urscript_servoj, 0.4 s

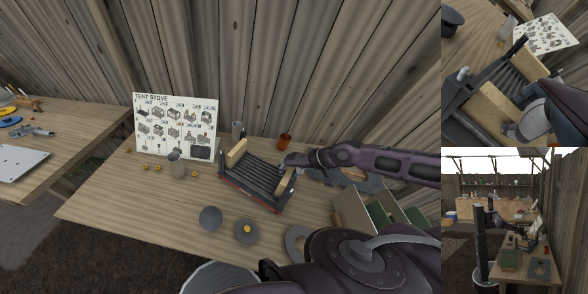R joints 57 111 -83 124 103 -29 -30, 314 -373 849, 2 -4 -100, 84 54 0, 18, tips 13 22 105, 20 53 106, 5 53 105, -9 36 47, -19 35 42. Torso joints 585. Base. Head -22 46. Camera 124 -33 1307, 65 -26 -72, -37 -93 0
servoj([0.9950, 1.9318, -1.4408, 2.1692, 1.7918, -0.5097, -0.5253])
rq_move(197)
set_thumb([0.013, 0.022, 0.105])
set_index([0.020, 0.053, 0.106])
set_middle([0.005, 0.053, 0.105])
set_ring([-0.009, 0.036, 0.047])
set_little([-0.019, 0.035, 0.042])
set_torso([0.585])
set_base([0.000, 0.000, 0.0000])
set_head([-0.3814, 0.8010])

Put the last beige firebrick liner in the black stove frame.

servoj([0.9945, 1.9310, -1.4420, 2.1681, 1.7922, -0.5099, -0.5268])
rq_move(137)
set_thumb([0.013, 0.014, 0.105])
set_index([0.020, 0.064, 0.106])
set_middle([0.005, 0.064, 0.105])
set_ring([-0.009, 0.035, 0.050])
set_little([-0.019, 0.034, 0.045])
set_base([0.000, 0.000, -0.0002])
